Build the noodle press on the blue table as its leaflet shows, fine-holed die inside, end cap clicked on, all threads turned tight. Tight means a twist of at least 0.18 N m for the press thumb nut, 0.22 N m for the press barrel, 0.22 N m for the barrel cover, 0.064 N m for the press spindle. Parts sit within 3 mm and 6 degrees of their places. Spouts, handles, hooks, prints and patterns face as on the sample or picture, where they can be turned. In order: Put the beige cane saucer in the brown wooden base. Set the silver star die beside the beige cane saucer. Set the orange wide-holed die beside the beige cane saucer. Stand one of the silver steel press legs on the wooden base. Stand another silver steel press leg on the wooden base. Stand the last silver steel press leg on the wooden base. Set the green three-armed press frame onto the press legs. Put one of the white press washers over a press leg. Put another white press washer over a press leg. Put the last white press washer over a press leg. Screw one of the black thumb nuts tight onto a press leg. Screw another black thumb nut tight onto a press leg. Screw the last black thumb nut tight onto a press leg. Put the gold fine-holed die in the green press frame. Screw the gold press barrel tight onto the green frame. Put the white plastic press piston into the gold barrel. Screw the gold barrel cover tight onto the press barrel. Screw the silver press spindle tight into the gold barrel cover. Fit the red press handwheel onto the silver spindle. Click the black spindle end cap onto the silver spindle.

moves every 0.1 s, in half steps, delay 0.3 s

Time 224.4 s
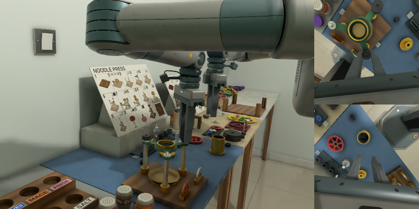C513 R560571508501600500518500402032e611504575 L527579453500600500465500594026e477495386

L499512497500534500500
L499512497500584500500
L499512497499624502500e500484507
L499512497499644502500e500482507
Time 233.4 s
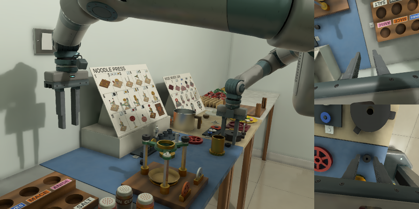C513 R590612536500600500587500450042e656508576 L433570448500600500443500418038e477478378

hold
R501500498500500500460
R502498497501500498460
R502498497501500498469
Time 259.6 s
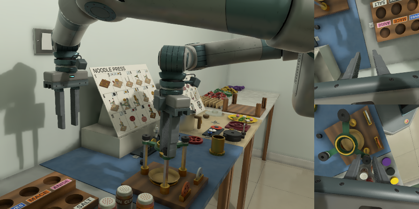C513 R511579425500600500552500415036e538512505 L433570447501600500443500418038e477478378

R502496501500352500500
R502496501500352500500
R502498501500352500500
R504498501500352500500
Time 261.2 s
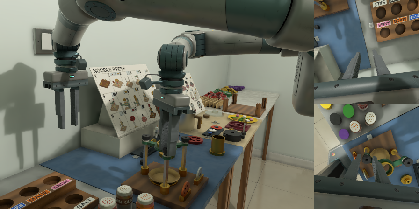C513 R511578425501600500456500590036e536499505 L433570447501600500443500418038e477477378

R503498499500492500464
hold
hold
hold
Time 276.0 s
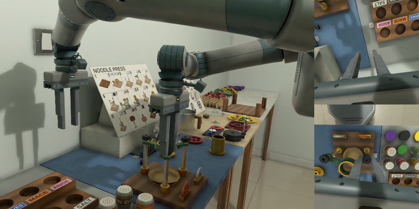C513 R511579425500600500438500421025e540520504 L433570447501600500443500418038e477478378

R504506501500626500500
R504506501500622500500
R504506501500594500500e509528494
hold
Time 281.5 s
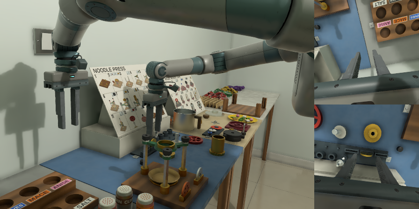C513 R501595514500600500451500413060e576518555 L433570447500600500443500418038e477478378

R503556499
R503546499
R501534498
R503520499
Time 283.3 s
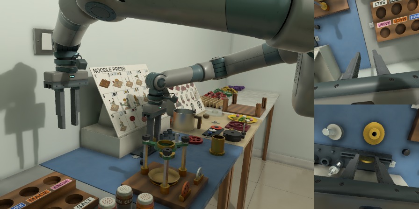C513 R501606514500600500451500413047e576524553 L433570447501600500443500418038e477478378

R509416405500528500500
R510420389498532499500
R512420380498534499500
R514422376498536499500
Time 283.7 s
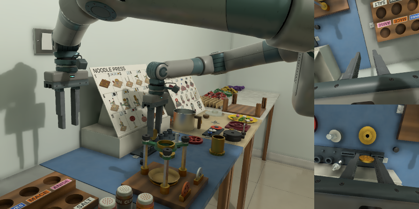C513 R502594508500600500445500417047e574519553 L433570447500600500443500418038e477478378

R515422375500536500500
R514424376500536500500
R512430375500536500500e435476436
R513442374500536500500
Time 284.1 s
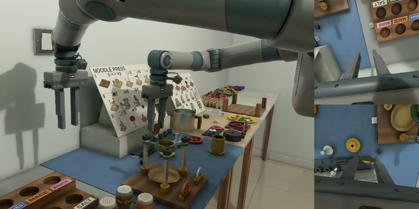C513 R503582490500600500431500428047e567516548 L433570447501600500443500418038e477478378

R513464371500536500500
R515488375500534500500
R512504394498528499500
R511510420498522499500
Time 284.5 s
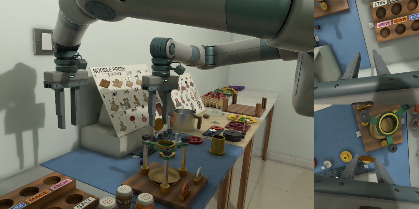C513 R505572471500600500418500443047e557512539 L433570447501600500443500418038e477478378

R505506453
hold
R505500493499502502500
hold
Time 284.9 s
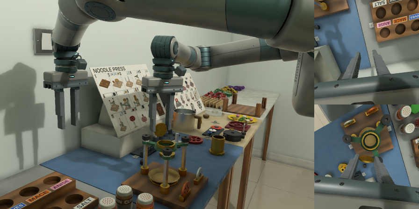C513 R506572455501600500410501456047e549514528 L432570447501600500443500418038e477478378

hold
hold
hold
hold
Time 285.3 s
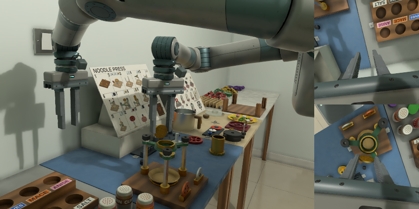C513 R506572453500600500410500457047e548515526 L433570447501600500443500418038e477478378

hold
R503498502
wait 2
R506504495
R509508487
R512508482
R513504477
R513502477
R513504477
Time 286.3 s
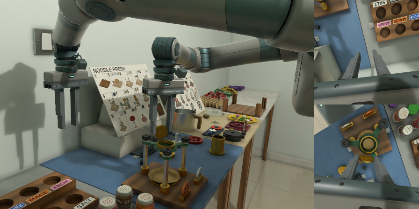C513 R507573453500600500410500457047e548516526 L433570447501600500443500418038e477478378

R513508477
R512512479
R511516483
R510516485
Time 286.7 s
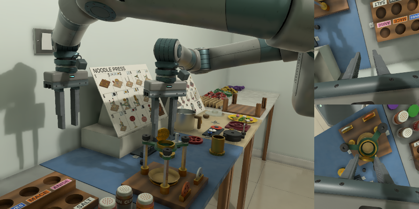C513 R508574450500600500410500457047e547516523 L433570447501600500443500418038e477478378

R511512483
R512506482
R512502479
R511500483
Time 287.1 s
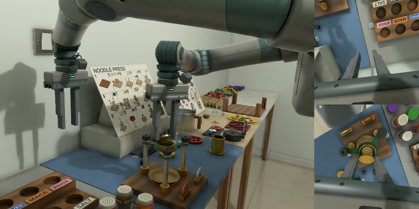C513 R510576447500600500410500457047e547518522 L433570447500600500443500418038e477478378

R507502490
R505504496
R502506501
R502506504
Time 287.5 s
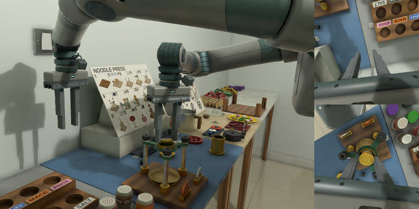C513 R511577444500600500410500457047e546519520 L433570447501600500443500418038e477478378

hold
hold
hold
R502498501
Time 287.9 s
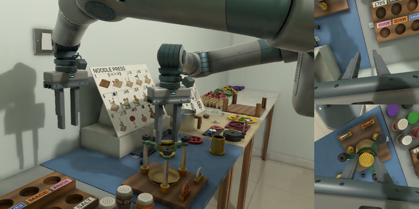C513 R511578443500600500410500457047e546520520 L432570447501600500443500418038e477478378

hold
hold
R502498501500500500510
hold
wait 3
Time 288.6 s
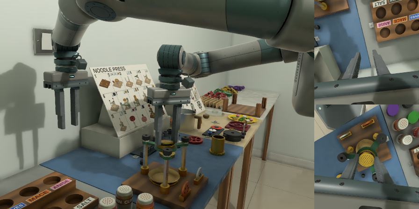C513 R511578443500600500410500457047e547520520 L432570447501600500443500418038e477478378

R504498501
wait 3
R505480503500498500500
R512462511500494500517
R531454536500482500500e512466539
R555460562500470500500
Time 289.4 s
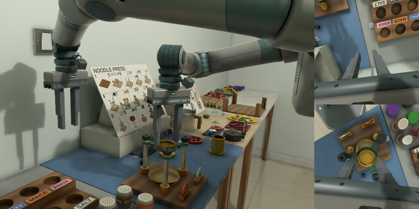C513 R511578444500600500410500457057e547520520 L433570447501600500443500418038e477478378

R574470587500458500500
R585480599500452500500
R590492602500448500500
R590504602500448500500
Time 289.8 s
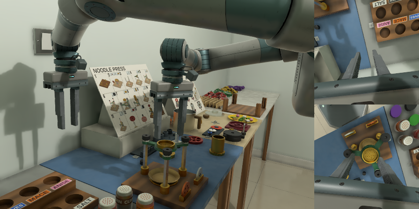C513 R513574446500600500412500453074e548516524 L432570447501600500443501418038e477478378

R591516601501446498500
R590526602501448498500
R588534601501448498500
R588536601501448498500
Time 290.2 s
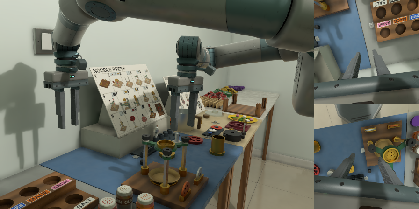C513 R527571463499600500429499430074e559514540 L433570447501600500443500418038e477478378

R588536601501448498500
R589536600501446498500
R589538600500446500500e637490576
R588538598500446500500
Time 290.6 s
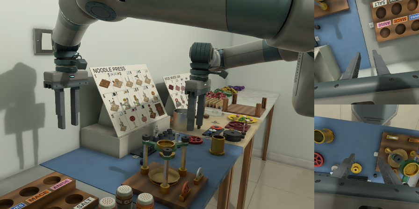C513 R538575476499600500448499415074e575516555 L433570447501600500443500418038e477478378

R587538600500448500500
R587536600501448498500
R586536597503450499500
R581534591503452499500
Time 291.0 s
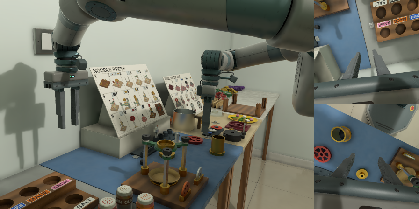C513 R553582494500600500478500402074e596515567 L433570447501600500443500418038e477478378

R566526574500460500500
R549518553500470500500
R530510530
hold
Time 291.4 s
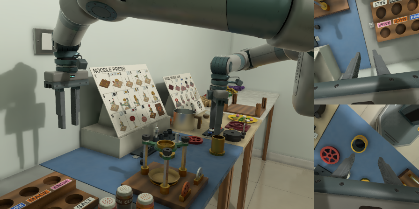C513 R566588509500600500505500400074e619513575 L433570448500600500443500418038e477478378

hold
hold
hold
hold
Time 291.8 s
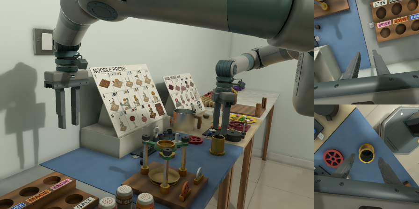C513 R572590516500600499517499402074e630511577 L433570448500600500443500418038e477478378

hold
R499498497
R498498496
hold
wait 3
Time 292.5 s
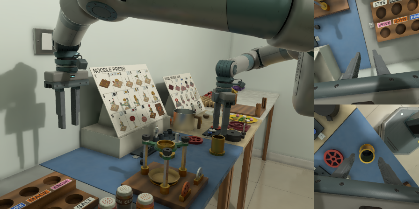C513 R572590516500600500518500402074e630511577 L433570448500600500443500418038e477478378

R502504497
R502514497
R502530497
R501544498
R502554497
R502558497
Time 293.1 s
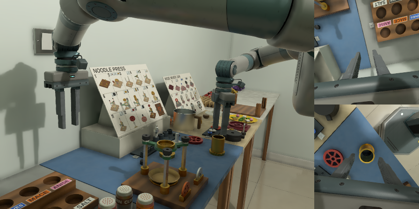C513 R572591516500600500518500402074e630511577 L433570448500600500443500418038e477478378

R502550497
R501536498
R499520497
hold
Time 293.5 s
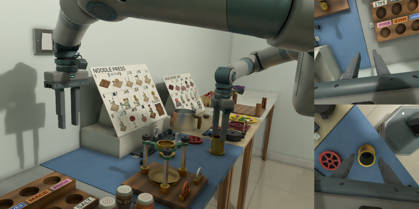C513 R572598516500600500518500402074e630515576 L433570448500600500443500418038e477478378

hold
R501500498500500500461
hold
hold
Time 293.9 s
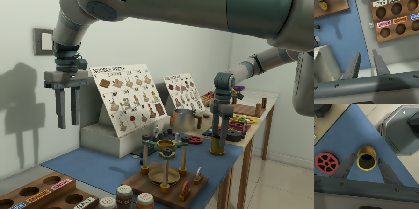C513 R572603516500600500518500402074e630518575 L433570448500600500443500418038e477478378

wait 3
R501480498e495486504
R497460493500496500500e485476504
R481436475502486501500
R463426451500474500500
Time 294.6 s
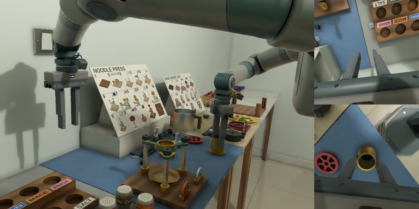C513 R572603516500600500518500402055e630518575 L433570447500600500443500418038e477478378

R444420430500462500500
R431420417500454500500
R425420411500450500500
R424422405502448501500
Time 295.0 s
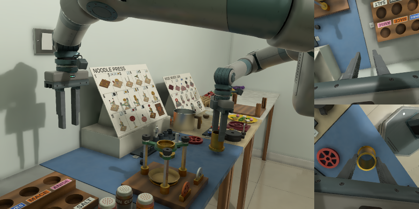C513 R570597513500600500523500403055e625515576 L433570448500600500443500418038e477478378

R424422405500448500500
R424422405500448500500
R426422406500448500500e363454438
R426422406499448502500e372448435
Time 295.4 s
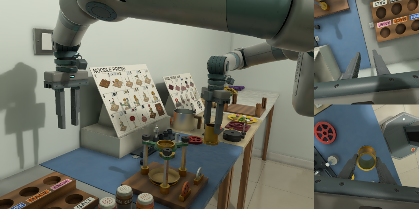C513 R559585501500600500546500411055e604512572 L433570448500600500443500418038e477478378

R426422406499448502500
R425424408499448502500
R425424408499448502500
R424426405499450502500
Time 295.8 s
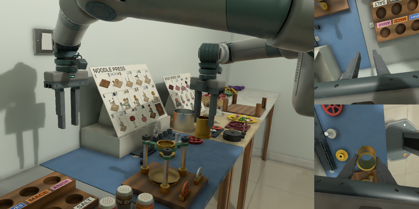C513 R547573486501600500569500428055e583506563 L433570447500600500443500418038e477478378

R424436405500450500500
R424450405500448500500
R423474404502448501500
R421496403501448503500
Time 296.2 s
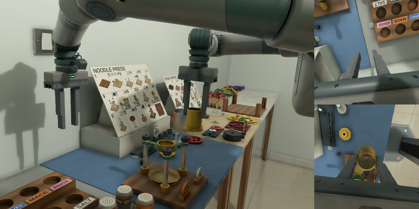C513 R537564474500600500585500447055e566498551 L433570447500600500443500418038e477478378

R423516404499450502500
R427526409499454502500
R440528425499462502500
R457522446499472502500
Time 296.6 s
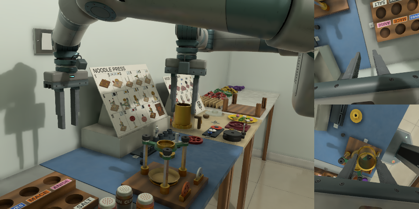C513 R523557457501600501597499475055e552494536 L433570447500600500443500418038e477478378

R475514469
R490506486499492502500
hold
hold
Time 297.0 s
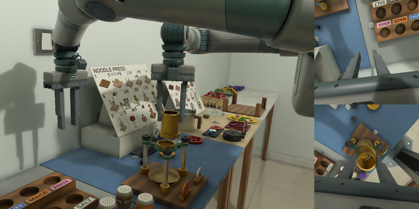C513 R512561445501600500600499497055e544496523 L432570447501600500443500418038e477478378

hold
hold
hold
hold
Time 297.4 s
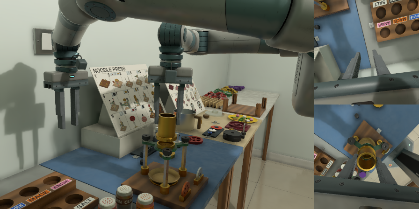C513 R511562443500600500600500501055e543497521 L433570447501600500443500418038e477478378

R505496503
R507496505
hold
hold
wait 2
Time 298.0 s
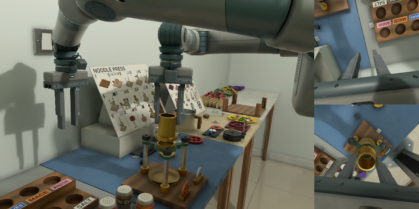C513 R511562443500600500600500501055e543497521 L432570447501600500443500418038e477478378

R504502501
R503506502
R503510502
R502512501
R503512499
R503514499
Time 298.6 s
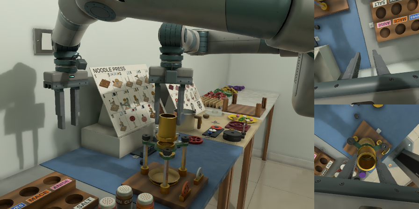C513 R511563443500600500600500501055e543498522 L432570447501600500443500418038e477478378

R503512499
R504510501
R504508501
R504506501
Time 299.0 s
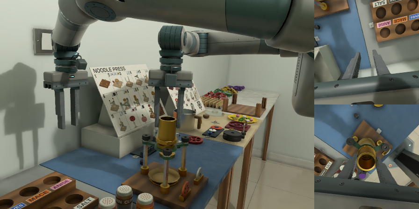C513 R511565443501600500600499501055e543499522 L432570447501600500443500418038e477478378

hold
R504502501
hold
hold
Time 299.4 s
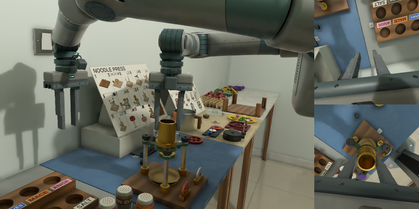C513 R511567443500600500600500501055e543500522 L432570447501600500443500418038e477478378

R504502501500516500500
R504504501500536500500
R504504501500572500500e502508501
R504504501500602500500
R504504501500624500500
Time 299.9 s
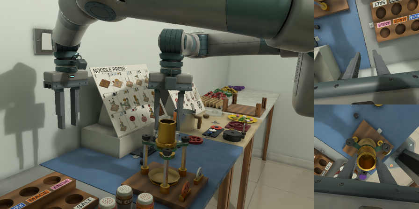C513 R511567443500600500600500498055e543500522 L433570447501600500443500418038e477478378

R504504501500634500500
R504504501500638500500
R503504499500640500500e503520502
R503504499500640500500
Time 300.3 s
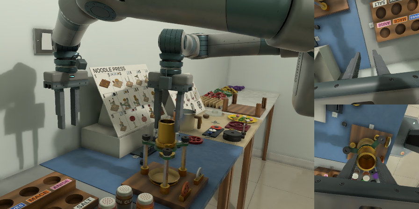C513 R511567443500600500590500457055e543501522 L433570447501600500443500418038e477478378

R503504499500640500500
R503504499500640500500
R503504499500640500500
R502504501500640500500e504524501
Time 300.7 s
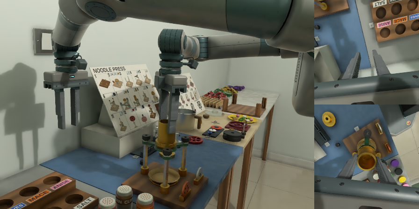C513 R511567443500600500530500405055e543504521 L433570447500600500443500418038e477478378

R502504501500640500500
R502504501500640500500
R503504502500640500500
R503504502500640500500e506526502
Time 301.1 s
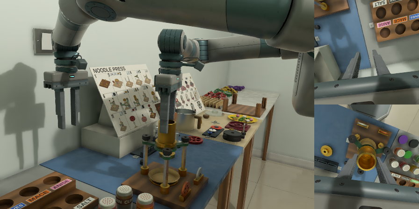C513 R511567444500600500458500409055e544507521 L433570447500600500443500418038e477478378

R503504502500634500500
R503504502500600500500
hold
hold
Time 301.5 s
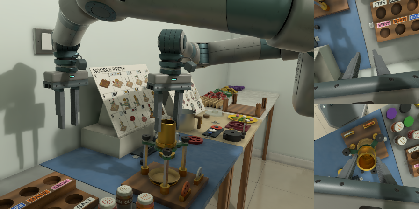C513 R511567444500600500408500461055e544510520 L433570447500600500443500418038e477478378

R502504501500510500500
hold
hold
R502506501500502500511
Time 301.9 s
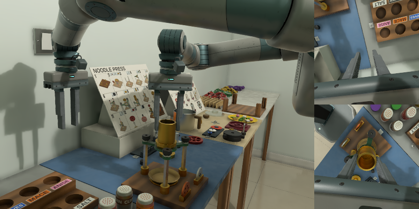C513 R511567444500600500400500493055e545512520 L433570447501600500443500418038e477478378

hold
hold
hold
R504498501499492502500
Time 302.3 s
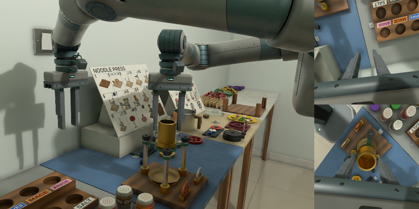C513 R511568444500600500400500494063e545512520 L433570447500600500443500418038e477478378

R504498501499456502500
R504498501500414500500
R503496502500378500500
R502496501500362500500e497472505
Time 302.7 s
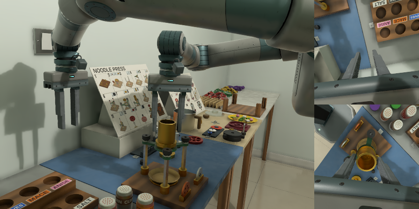C513 R511568444500600500400500493066e545513520 L433570447501600500443500418038e477478378

R502496501500354500500
R502496501500352500500
R504498501500352500500
R504498501500352500500
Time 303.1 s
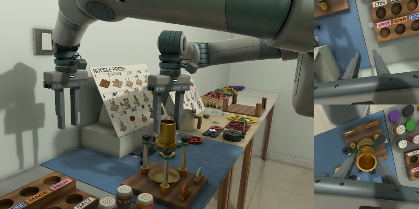C513 R511568444500600500422500437066e544510521 L432570447501600500443500418038e477478378

R503498499499352502500
R503498499500352500500
R504498501500352500500e497478501
R504498501500352500500
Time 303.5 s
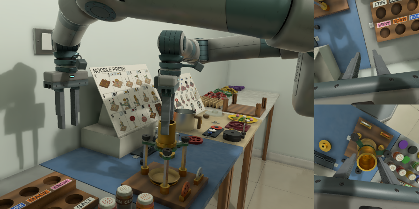C513 R511568444500600500480500402066e544507521 L433570447501600500443500418038e477478378

R502496501500352500500
R503498502500352500500
R503498502500352500500
R503498499499352502500
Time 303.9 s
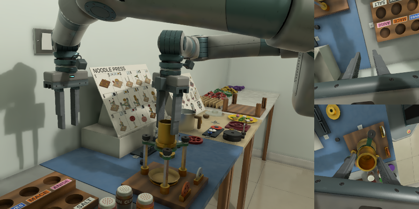C513 R511568444500600500555500416066e544503521 L433570447501600500443500418038e477478378

R503496499499352502500
R503496499499352502500
R503496502500352500500
R503498502500352500500e499482502
